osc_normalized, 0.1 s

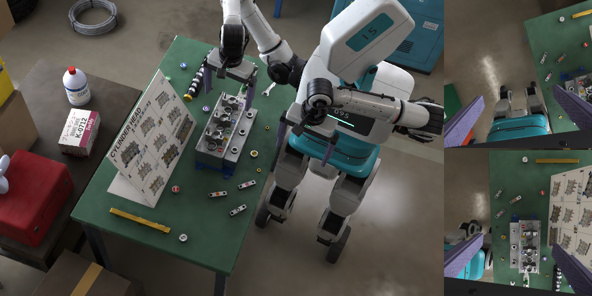R 295 -328 1272, 0 0 -100, 0 -100 0, 128. L 370 -47 1281, 0 0 -100, 0 -100 0, 128. Base. Camera 1232 97 2517, -51 -23 -83, -47 88 4

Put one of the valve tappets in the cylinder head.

[0.000, -0.004, -0.001, 0.000, 0.000, 0.000, -1.00, 0.000, 0.000, 0.000, 0.000, 0.000, 0.000, -1.00, 0.000, 0.000, -0.097]
